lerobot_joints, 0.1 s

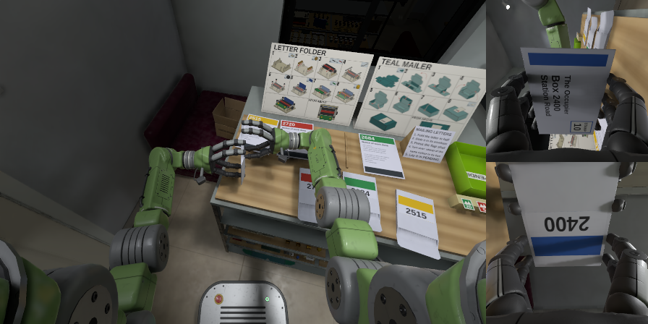R joints 7 16 47 15 129 -119 -62, 583 -8 158, 1 100 0, 0 0 100, 119, tips 19 -67 147, 18 68 147, -18 68 147, -18 -67 147. L joints 8 -12 70 23 131 -121 -58, 501 6 159, 0 -100 0, 1 0 -100, 115, tips 18 66 147, 18 -65 148, -18 -65 148, -18 66 148. Torso joints 728. Base. Head 0 55. Camera 106 0 713, 57 0 -82, 0 -100 0
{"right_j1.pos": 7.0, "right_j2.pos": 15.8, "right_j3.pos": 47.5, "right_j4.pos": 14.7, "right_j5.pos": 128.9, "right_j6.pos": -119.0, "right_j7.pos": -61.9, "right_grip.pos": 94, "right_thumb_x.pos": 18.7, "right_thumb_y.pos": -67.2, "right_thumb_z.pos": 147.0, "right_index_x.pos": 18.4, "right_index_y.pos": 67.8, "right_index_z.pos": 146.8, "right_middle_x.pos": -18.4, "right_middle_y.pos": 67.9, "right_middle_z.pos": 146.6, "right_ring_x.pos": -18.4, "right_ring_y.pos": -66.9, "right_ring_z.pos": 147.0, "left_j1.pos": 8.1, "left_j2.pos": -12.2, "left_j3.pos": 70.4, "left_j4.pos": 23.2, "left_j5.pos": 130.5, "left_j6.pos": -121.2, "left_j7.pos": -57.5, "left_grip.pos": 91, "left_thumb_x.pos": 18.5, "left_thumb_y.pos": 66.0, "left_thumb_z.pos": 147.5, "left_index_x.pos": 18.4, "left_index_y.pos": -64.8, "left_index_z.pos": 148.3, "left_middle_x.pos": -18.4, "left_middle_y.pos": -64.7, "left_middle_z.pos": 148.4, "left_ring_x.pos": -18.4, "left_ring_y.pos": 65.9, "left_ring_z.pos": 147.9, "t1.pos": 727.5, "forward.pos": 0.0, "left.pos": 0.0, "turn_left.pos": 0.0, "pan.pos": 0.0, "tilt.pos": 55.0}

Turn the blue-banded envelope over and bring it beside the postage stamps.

{"right_j1.pos": 7.9, "right_j2.pos": 15.9, "right_j3.pos": 47.5, "right_j4.pos": 14.5, "right_j5.pos": 129.5, "right_j6.pos": -120.3, "right_j7.pos": -61.3, "right_grip.pos": 98, "right_thumb_x.pos": 18.7, "right_thumb_y.pos": -70.2, "right_thumb_z.pos": 147.0, "right_index_x.pos": 18.4, "right_index_y.pos": 69.6, "right_index_z.pos": 146.9, "right_middle_x.pos": -18.4, "right_middle_y.pos": 69.5, "right_middle_z.pos": 146.7, "right_ring_x.pos": -18.4, "right_ring_y.pos": -69.9, "right_ring_z.pos": 147.0, "left_j1.pos": 8.1, "left_j2.pos": -12.2, "left_j3.pos": 70.4, "left_j4.pos": 23.2, "left_j5.pos": 130.6, "left_j6.pos": -121.2, "left_j7.pos": -57.6, "left_grip.pos": 79, "left_thumb_x.pos": 18.5, "left_thumb_y.pos": 54.7, "left_thumb_z.pos": 149.6, "left_index_x.pos": 18.4, "left_index_y.pos": -44.8, "left_index_z.pos": 151.3, "left_middle_x.pos": -18.4, "left_middle_y.pos": -45.2, "left_middle_z.pos": 151.4, "left_ring_x.pos": -18.4, "left_ring_y.pos": 45.0, "left_ring_z.pos": 151.0, "t1.pos": 727.6, "forward.pos": 0.0, "left.pos": 0.0, "turn_left.pos": 0.0, "pan.pos": 0.0, "tilt.pos": 55.0}
